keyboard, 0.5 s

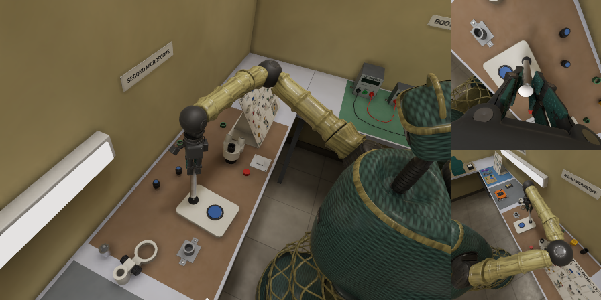R -63 777 645, -1 100 -1, -25 1 97, 22. Base. Camera 1020, 5 72 69, 100 -7 0

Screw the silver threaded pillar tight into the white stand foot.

> a3 f21 w2 l1 x9
